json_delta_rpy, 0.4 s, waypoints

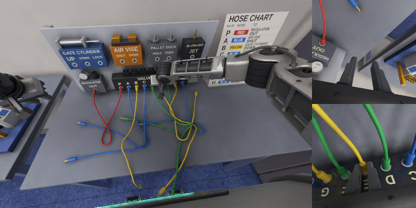R 590 -92 62, 52 0 -85, 0 100 0, 13. L 450 380 178, 47 17 -87, -34 94 0, 30. Base. Head -7 52. Camera 115 -9 514, 61 -7 -79, -12 -99 0

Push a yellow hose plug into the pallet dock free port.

{"right": {"position": {"x": -1.7, "y": 0.5, "z": 0.5}, "rotation": {"roll": 0.3, "pitch": -0.1, "yaw": 0.4}, "grip": 0.28}, "left": {"position": {"x": -0.6, "y": -0.2, "z": 0.4}}, "base": {"forward": -0.2, "left": 0.0, "turn_left": 0.0}, "head": {"pan": 0.0, "tilt": -0.2}}
